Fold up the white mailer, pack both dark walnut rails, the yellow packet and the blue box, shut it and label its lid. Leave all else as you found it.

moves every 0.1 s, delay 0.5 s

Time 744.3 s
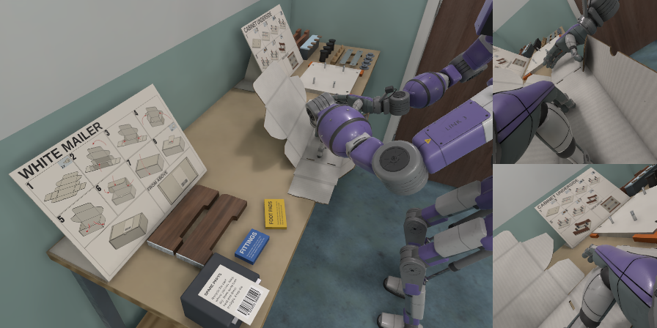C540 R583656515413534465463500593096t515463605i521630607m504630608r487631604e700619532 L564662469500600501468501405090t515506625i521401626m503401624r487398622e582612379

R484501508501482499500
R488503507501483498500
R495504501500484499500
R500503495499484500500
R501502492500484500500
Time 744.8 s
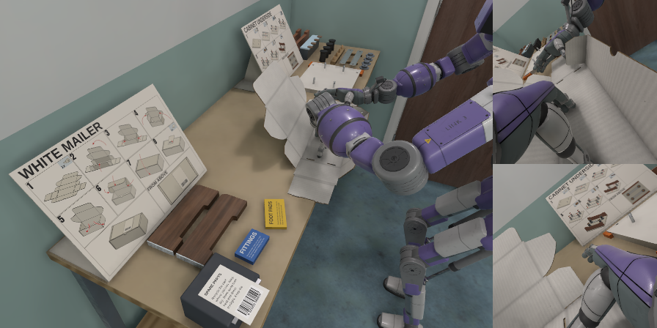C540 R578655524424533445441499581096t515463606i521630607m504630608r487631604e698614537 L564662469500600501468501405090t515506625i521401626m503401624r487398622e582612379

R501502492500484500500
R500502492500485500500
R500502494500487500500
R500501496500492500500
hold
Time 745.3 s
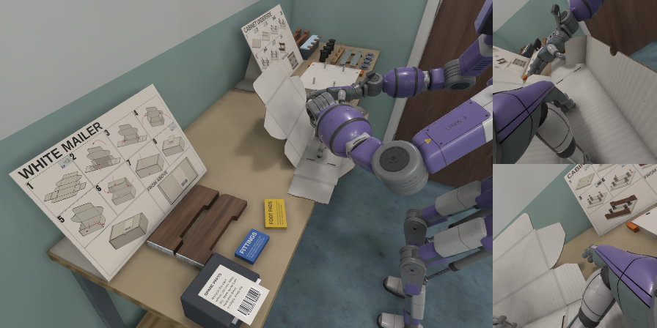C540 R575656523444534425420500560096t515463606i521630607m504630608r487631604e692625526 L564662469500600501468501405090t515506625i521401626m503401624r487398622e582612379

hold
hold
R512499499500497500500
R524498498500493500500
R531497496500491500500
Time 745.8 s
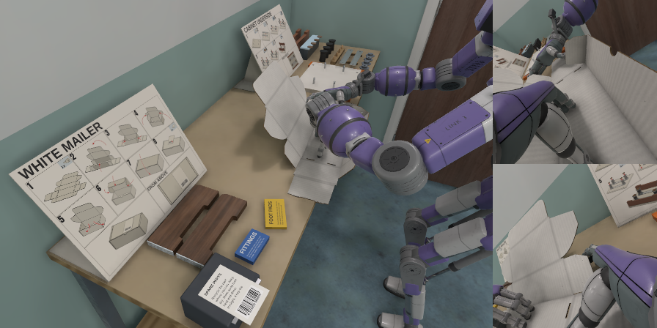C540 R576657520460534415409500542096t515463606i521630607m504630608r487631604e685625527 L564662469500600501468501405090t515506625i521401626m503401624r487398622e582612379

R530497494500490500500
R528498490500489500500i500499501
R525497486500487500500
R515495480500484500500i500498502
R504493474499482500500
R495491469499482500500
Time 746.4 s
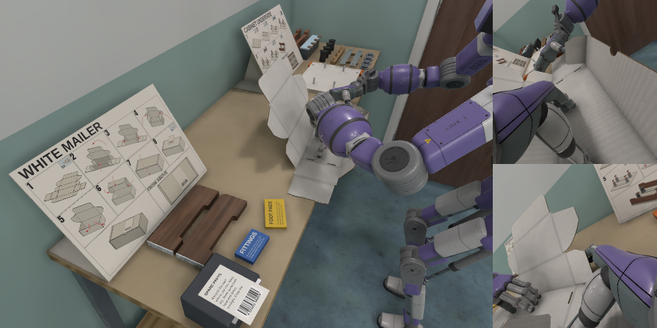C540 R584656519467534412406500535096t515463606i521630606m504630608r487631604e690624528 L564662469500600501468501405090t515506625i521401626m503401624r487398622e582612379

R491492470500483500500i502497502
R487497480500485500500
R483503492500487500500
R482509499500489500500i500501500
R483511501500490500500i499501499
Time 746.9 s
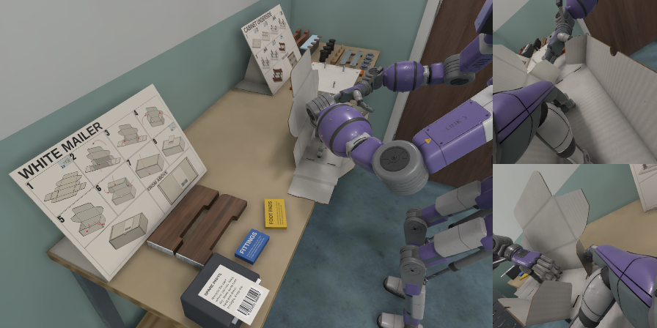C540 R595654510489534407401499512096t515463606i520631606m504630608r487631604e692622530 L564662469500600501468501405091t515506625i521401626m503401624r487398622e582612379

R490508501501493500500
R496503501501497500500
Ri500501500
hold
hold
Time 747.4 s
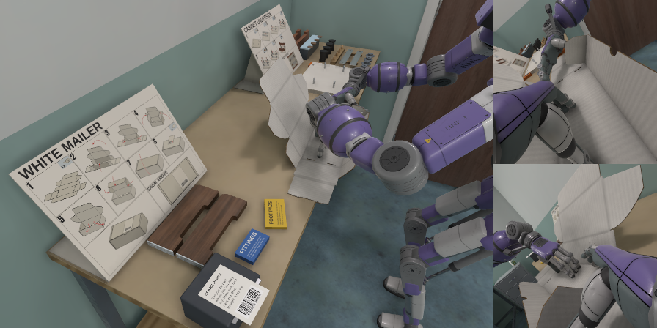C540 R590653502511534406401499489096t515463606i522628608m504630608r487631604e675623529 L564662469500600501468501405091t515506625i521401626m503401624r487398622e582612379

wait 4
R501499501500502499500
R509494503500508499500r499501500e528500507
R517488505500514500500
R513491512500515500500
R503499518499514500500r499500500
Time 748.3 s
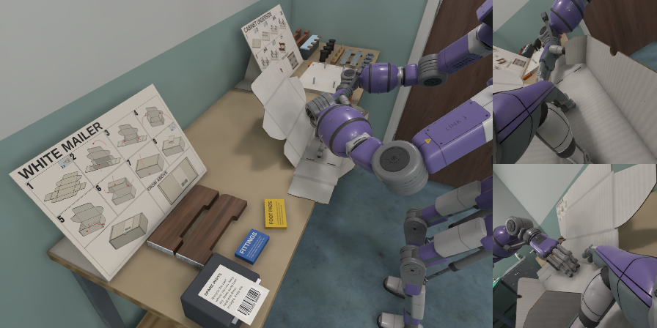C540 R587655502518534408402499481096t515463606i521630607m504630608r488631604e668622529 L564662469500600501468501405091t515506625i521401626m503401624r487398622e582612379

R495505522499512500500
R494506522499512500500
R495503521500512500500r501500500
R499502518500513500500
R509502515500514500500
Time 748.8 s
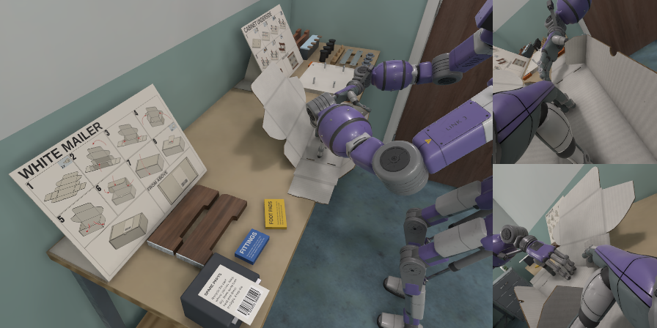C540 R591652505502535406400500498096t515463606i521630607m504630608r487631605e682622531 L565662469499600501468501405091t515506625i521401626m503401624r487398622e582612379

R519503510500514500500
R517502505500509500500
hold
hold
hold
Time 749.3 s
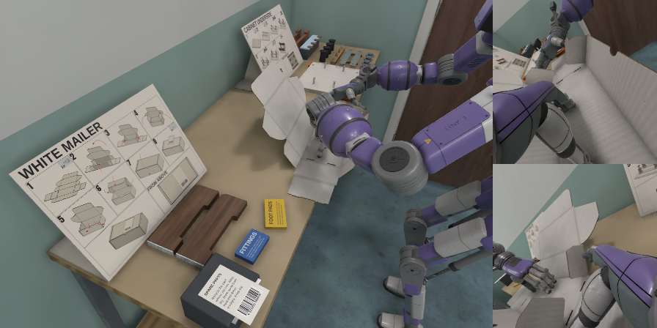C540 R588654516481534408402500520096t515463606i521630607m504630608r488631605e687622531 L564662469500600501468501405091t515506625i521401626m503401624r487398622e582612379

R500496507506500497500t500506505i500493506m500495505r500493505
R500492514513501494500t500512509i500487510m500489509r500488510
R500489519517501493500t500512509i500486511m500488510r500487510e507471527
R500490518518501493500t500509506i500486509m500488509r500488509
R500491517517501493500t500506504i500486508m500488508r500487508
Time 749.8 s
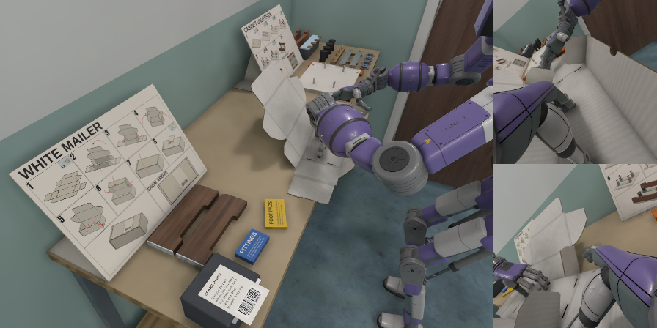C540 R593654518471534411405500531096t515463606i521630607m504630608r488631605e698622529 L564662469500600501468501405091t515506625i521401626m503401624r487398622e582612379

R500491517517501492500t500504502i500486506m500487506r500488506
R500491517517501492500t500504502i500488504m500487504r500487504
R500491517517501493500t500505503i500490502m500488502r500488501
R500491516517501493500t500507505i500491501m500490501r500489500
R500492516517501493500t500508504i500488500m500488500r500488500
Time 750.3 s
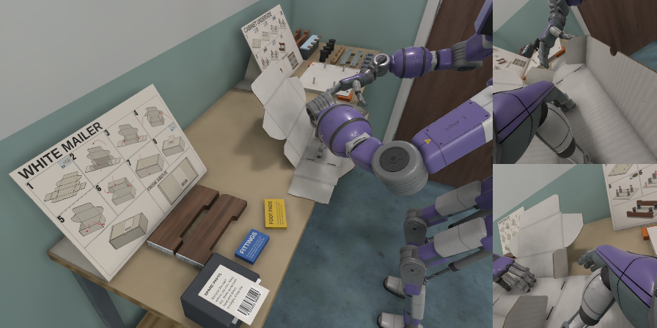C540 R594651525474557422405502532096t515476616i521613620m504616620r488616617e700612538 L564662469500600501468501405091t515506625i521401626m503401624r487398622e582612379

R500491517517501493500t500510504i500489500m500488500r500488500
R499493515517501492500t500512502i500496500m500490500r500494500
R493500506517500491500t500510501i500497500m500495500r500496500
R486507498517499491500t500512500
R483511493517498491500t500511500
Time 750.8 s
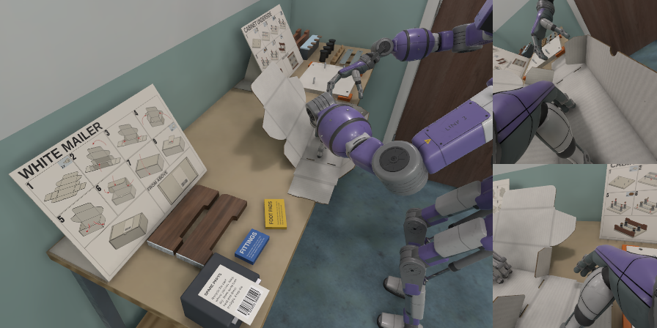C540 R594648534481578441406504535096t515483621i521597625m504599625r488598621e699599547 L564662469500600501468501405091t515506625i521401626m503401624r487398622e582612379

R482512493517498491500t500504501i500497500m500498500
R482513493518498491500t501512501i500491500m500495500
R483513493517499491500t500503500i501500500m500500499
R488516495512499494500t500507500i500498500m500499500
R494519497506499497500t500498499i500505500m500503500
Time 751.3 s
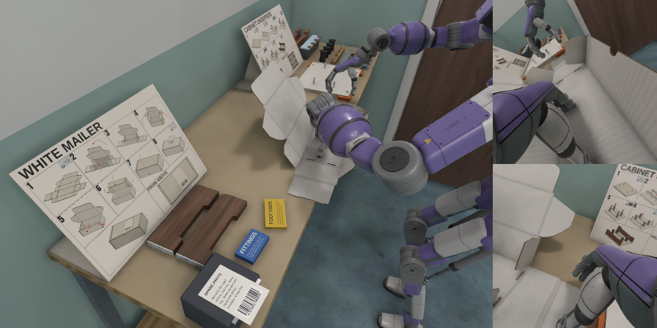C540 R592647539493594467407506537072t515499624i521586625m504586625r488587621e693598549 L565662469500600501468501405091t515506625i521401626m503401624r487398622e582612379

R498523499
R500521500t500497499
R500515500
Rt500499500
hold
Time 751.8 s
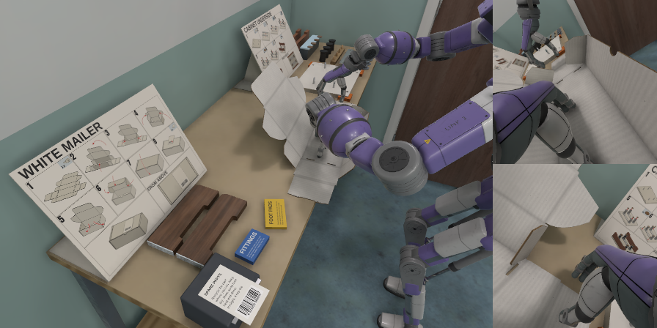C540 R584655537509600495408510537057t515511625i521582625m504584625r488586621e678606545 L564662469500600501468501405091t515506625i521401626m503400624r487398622e582612379

Ri500502500
L501505499
Ri501503500 L501502499
R502504500m500502501 L501498499
R507504497500502498500i501504500 L502498499498502500500
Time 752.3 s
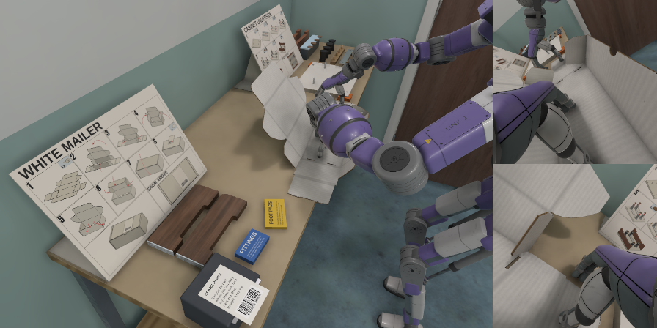C540 R584661537508600496407509537061t515508624i521584625m504585625r488586621e677609543 L565662469500600501468501405091t515506625i521401626m503401624r487398622e582612379

R513504494500504498500e508497502 L501499499499503500500
R518504492499504498500e512497503 L501499499500504500500t500501500i500498499
R519504492499504498500i500499500 L501499499500504500500
R519505492499504498500m500496500 L501500498500504500500
R518505492499504498500i499497500m500495500 L501500498500504500500
R512504495
Rm500495501
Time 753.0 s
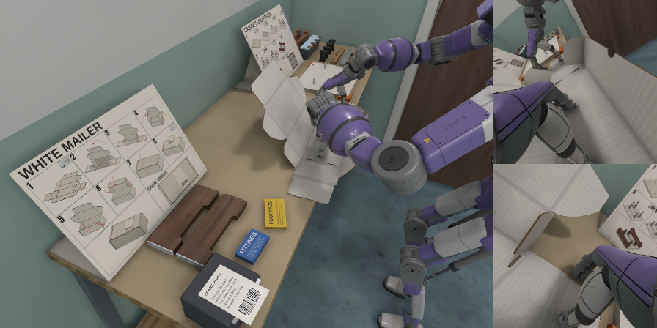C540 R586661536508600497408508539065t515508624i522587625m504589625r488586621e679609543 L565661468500600499466499406092t515506625i521401626m504399625r487398622e582612379

R503504499m500496501
Ri500498501m500496501
R503503500
R502498500 L497501502500499500500
R500493501 L493501504500497500500
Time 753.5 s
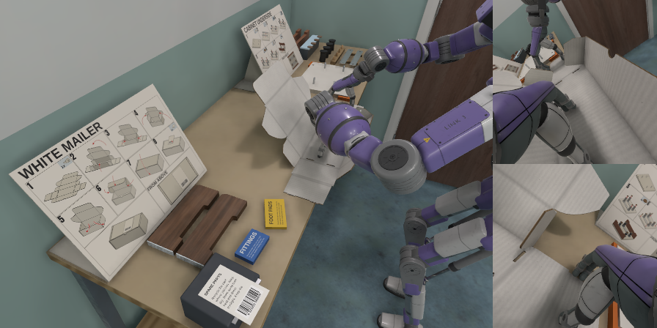C540 R593661533507600496411508544064t515508624i521587625m504587625r488586621e685608544 L566661467500600500460500408092t515507624i521403627m504399625r487398622e581611379

R498487501 L491500505500495500500
R497484501i500501499m500502499 L492500505500495500500
R500484500 L495502503
R502485499 L498504501
R503485499m500501500 L500505500i500495498
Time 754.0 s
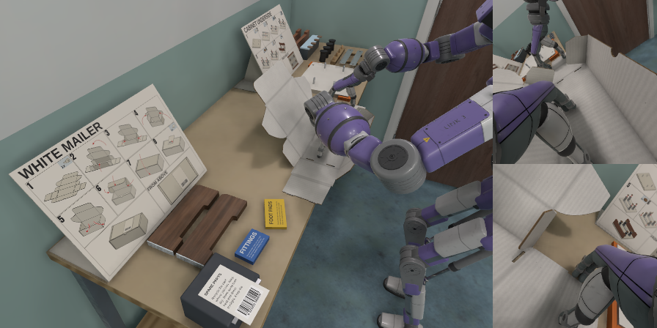C540 R594660533509600496411510544061t515508624i521585626m504583626r488586621e685608544 L565661468500600500461499408091t515507624i521403627m504399625r487398622e581611380

R502486499 L500506500i500494498
R501491500 Li500493498m500500501
L500506499i501492497
Li501493497
Li500498499m499499501
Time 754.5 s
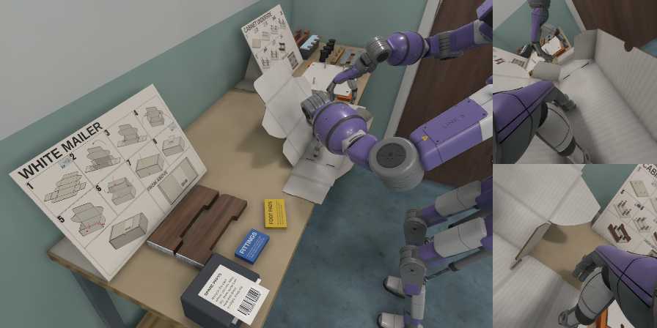C540 R594653533509599496411510544062t515508624i521585625m504585625r488586621e684605545 L562662470500600500465500406091t515507624i521403627m504399625r487398622e581611381

R501501500500500501500 Li500500499
R510500497501498507500
R521499494503496514500 Lt501500500i500497499m499498501
R527499493504495517500
R527499493504495517500 Li500495498
R526499493504495518500 Li500495498
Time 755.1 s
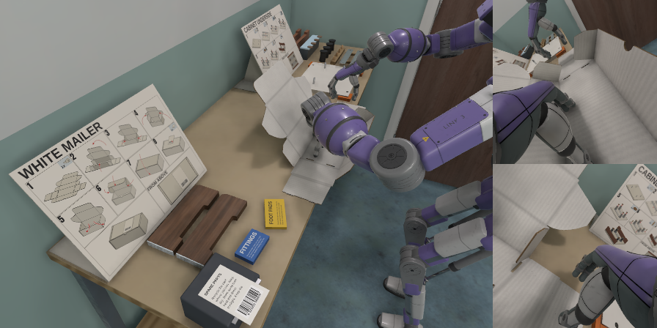C540 R594649532509599495411510544063t515508624i521585625m504585625r488586621e684604546 L562662470500600501465501406094t515508624i521399626m504400625r488399622e581612381

R526499492504494518500 Li500495497m499498501
R527500492504494517500e530466501 Lt500499500i500497498
R527500492505494517500e523467501 Li500498499m499497501
R526501492504494518500e518474499
R524503491503494518500e515484497 Lm499497501
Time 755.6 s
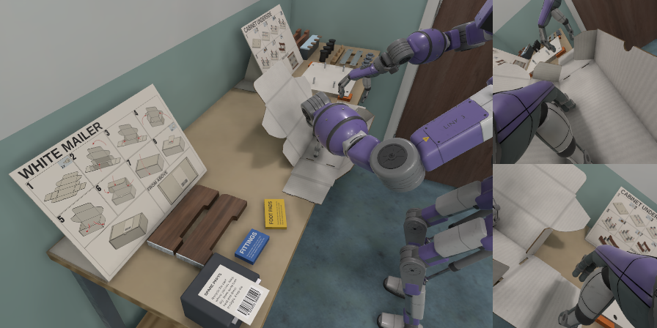C540 R603649530487599501409488539063t515508624i521585625m504585625r488586621e702596548 L562662470500600501465501406093t515508624i521401626m504400625r487398622e581612381

R519508490502494518500 Li501495498
R514513489501493518500 Li501494498
R513518488501493518500 Li501493497
R512518488501493517500 Li500497499m498497501
R511518487501492517500
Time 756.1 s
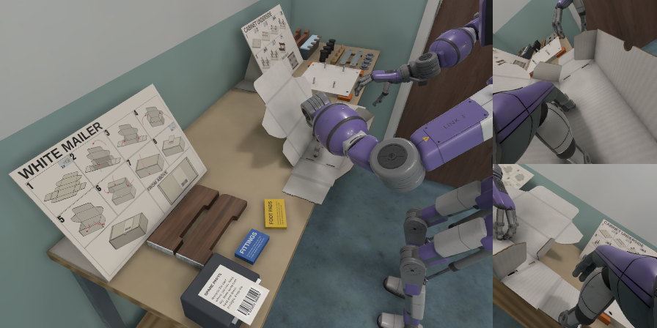C540 R615648526457590505414457527063t515508624i521586625m504585625r488586621e717580548 L562662470500600502465501406092t515507624i520402627m504399625r487398622e581612381

R510517487500492517500 Lt501500500
R510519487500492517500
R509523489501494517500
R506534498504500516500e487541480 Lm498496500
R504546507506506514500e477547478 Lt500500501
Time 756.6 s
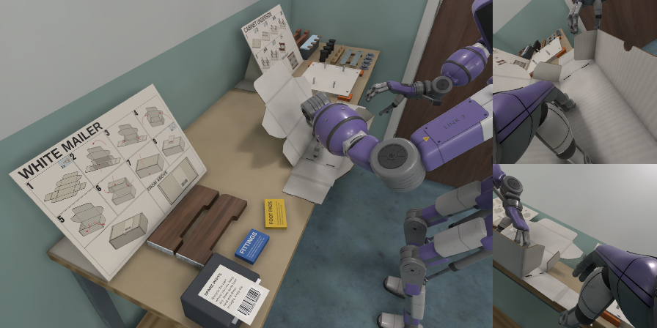C540 R623654519431572501429432516063t515508624i521585625m504585625r488586621e726589539 L562662470500600502465502406093t515507624i521400626m504399625r487398622e581612381

R501551513508509513500e468549475
R501549513508509511500e464546472
R500533509505506507500e473530479
Re488512491
hold
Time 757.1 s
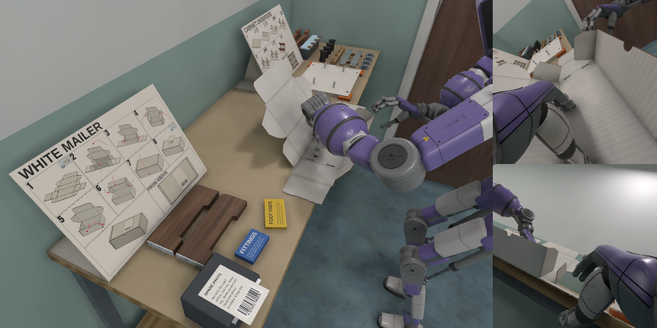C540 R627664514413549495451413508063t515508624i521585625m504585625r488586621e725606530 L562662470500600502465502406092t515508624i521402627m504400626r487398622e581612381

Li500495498m499495500
R500501501500501499500 Lt499501499
Li500494497
R496500503
R488500506 Li500496498
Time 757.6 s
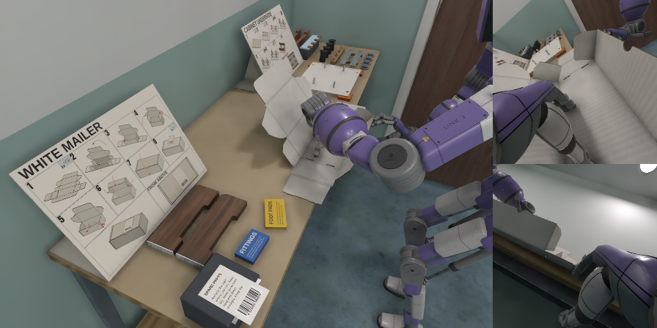C540 R628682519406533509467406503063t515508624i521585625m504585625r488586621e711625520 L562662470500600502465501406092t515507625i521402627m504399625r487398622e581612381

R482499510 Li500498499
R480500510
R479499511e484501508 Lt500500501i501497499
R479500510e481500510 Li501495499
R483494510500499500500e487495513 Li501494498
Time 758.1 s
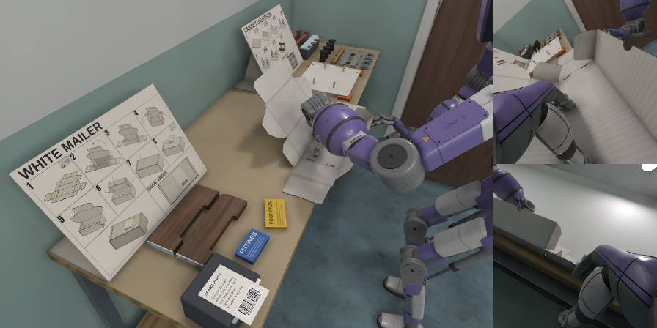C540 R628682519406534510466406504063t515508624i521585625m504585625r488586621e711624520 L562662470500600501465501406093t515508624i521401626m504399625r487398622e581612381

R490484506500497500500 Li500496498
R496475504500494499500 Li500500499
R498472503500492499500 Lt501499500i500501500
R497473502500490500500m500501500e497473529 Li500501501
R495477501500489500500e484471533 Lm499496501
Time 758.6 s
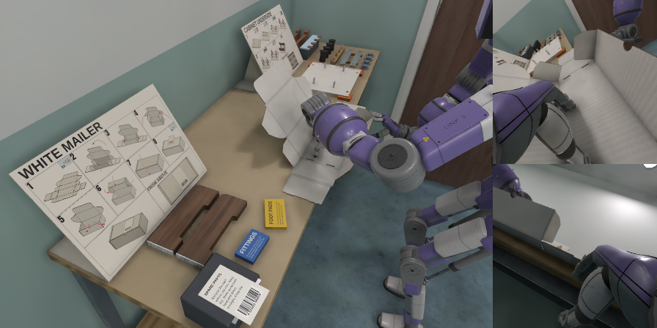C540 R617682524406534510467406504063t515508624i521585625m504585625r488586621e704625523 L562662470500600502465501406093t515508624i521401626m504399625r487398622e581612381

R495481502500488499500e475470533
R496484502500488498500e469469530
R497486502500489498500e466470526
R497488501500490498500m500502500e464473521
R497489501500490498500e460474517 Lm500497501
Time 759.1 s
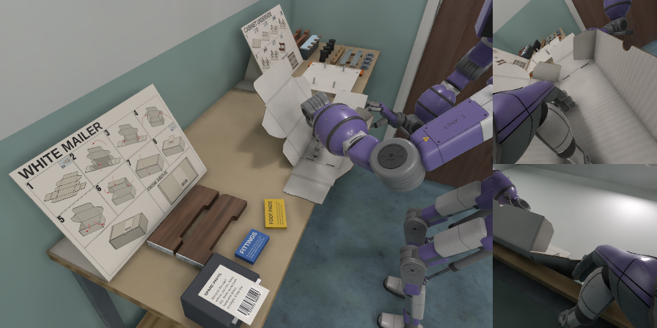C540 R614671526406534499466406500062t515508624i521585625m504585625r488586621e705616533 L562662470500600501465501406094t515507624i521398625m504398625r487398622e581612381

R496489500500490498500e455475513 Lm500498501
R497489501501491498500m500499500e458476509
R498493501502494499500e474484504 Lt500501500
Re490493501 Lm500498500
Ri500502500
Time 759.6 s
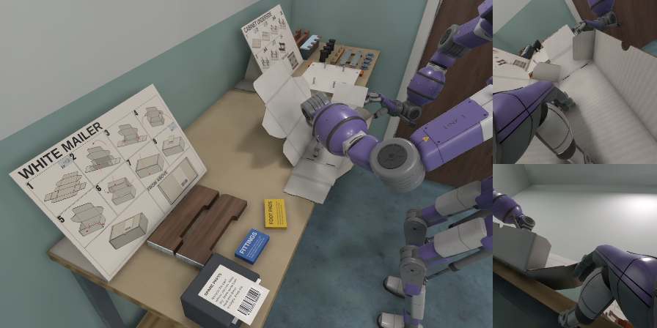C540 R613663525408537483464407494062t515508624i521585625m504585625r488586621e689601548 L562662470500600502466501406094t515507624i521399626m503398625r487398622e581612381

hold
Ri501502501 Lm500498500
hold
R509499501500503497500e514494503 Lm501499501
R527498502501507492500e538486507
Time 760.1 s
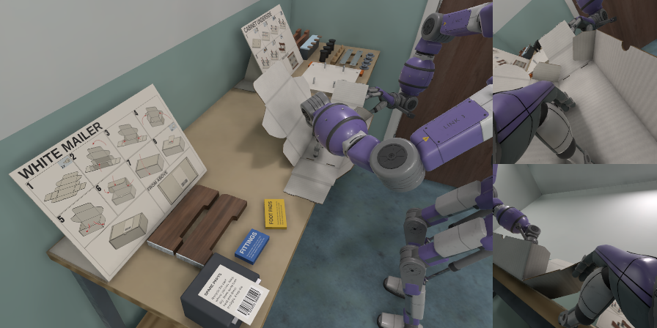C540 R612658526412539472463408487062t515508624i521585625m504586625r488586621e674592552 L562662470500600502466502406094t515507624i521399626m504398626r487398622e581612381

R541498503502511488500e557480507 Lt499500500
R546497503502512487500i500500499e562479503
R537497503502511486500i500499499e555477499 Lm500499501
R521497503501509484500e543477497
R508498502500509483500e534477496 Lm501500501
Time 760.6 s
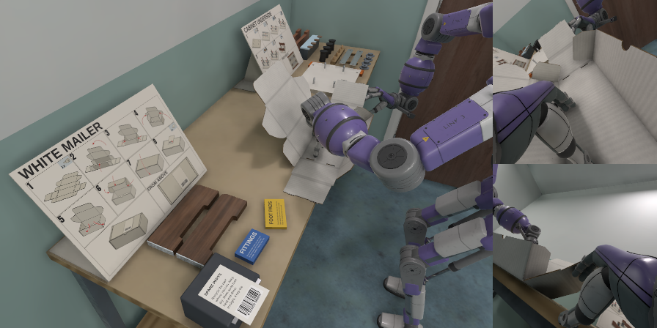C540 R613658526413540473462408488063t515508624i521586626m504586625r488586621e676591552 L562662470500600501466501406095t515508624i521399626m504398625r487398622e581612381

R503498501499508483500e527478496
R504498501499508482500
R503498502499508483500
R503498502499509483500 Lt500499500
R503498502499509482500
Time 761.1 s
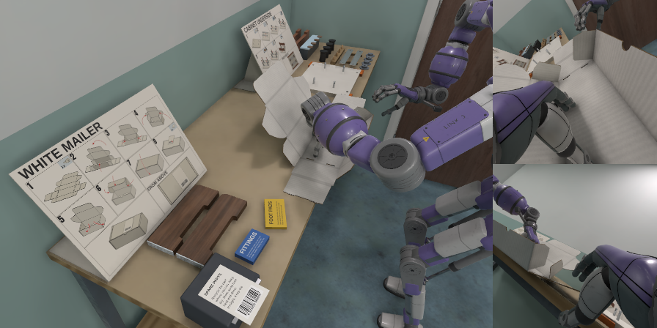C540 R632658528422561491439421494063t515508624i521586625m504585625r488586621e703580553 L562662470500600502466501406094t515508624i521399626m504398625r487398622e581612381

R503498502499508482500
R503499502499508483500 Lm501501500
R502499502499509483500
R502499502499509482500
R502500500499506486500
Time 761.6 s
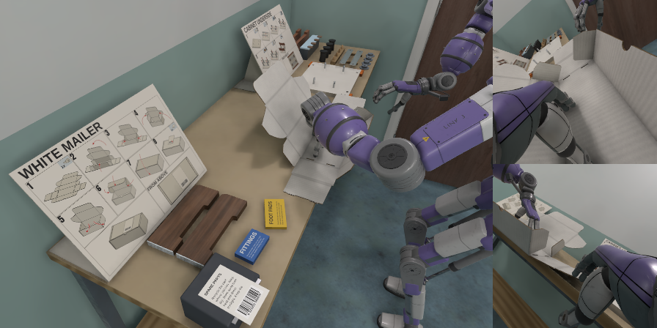C540 R634658529443582500418444507063t515508624i521586625m504585625r488586621e715570551 L562662470500600502466501406094t515508624i521399626m504398625r487398622e581612381

R502500500499503493500
hold
Lm501502502
hold
hold
